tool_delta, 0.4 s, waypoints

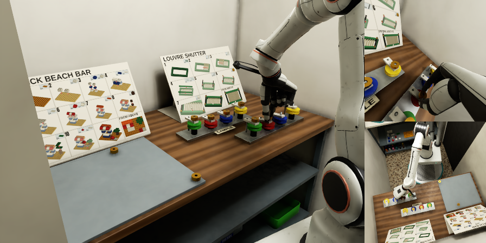R 334 432 1015, -1 100 1, 66 0 75, 9, tips 18 45 177, 24 87 179, 9 63 99, -14 59 89, -31 58 80. Base. Camera 1330, 0 41 91, 100 1 0

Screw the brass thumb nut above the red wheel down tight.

R500500499500500500507t503495500i499505500m500500500r500500499l500500500 B500500500
